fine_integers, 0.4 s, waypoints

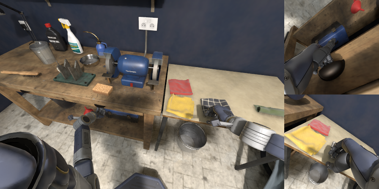R 476 -257 890, 22 13 -97, 97 0 22, 24, tips 15 27 125, 21 66 126, 4 67 125, -13 66 121, -27 69 109. L 531 422 744, 100 9 0, 0 -1 100, 0, tips 64 -96 80, 19 -33 102, 5 -36 100, -10 -34 97, -22 -31 73. Base. Head 12 48. Camera 110 16 1408, 65 14 -74, 21 -98 0
47621,-25689,89030,21421,21738,3906,2404,1514,2741,12453,2095,6619,12561,387,6670,12503,-1281,6643,12114,-2747,6922,10947,53068,42163,74409,11704,12703,12791,0,6438,-9560,7992,1907,-3313,10219,529,-3581,10020,-964,-3386,9664,-2200,-3081,7306,0,0,0,2094,8363

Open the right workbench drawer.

47646,-25696,89002,21426,21739,3916,2428,1503,2707,12402,2106,6671,12567,401,6737,12514,-1281,6648,12111,-2738,6920,10949,52742,42236,74431,11680,12770,12753,0,6446,-9553,7994,1923,-3382,10293,476,-3616,10039,-994,-3252,9633,-2224,-3013,7267,4,3,-1,2081,8365
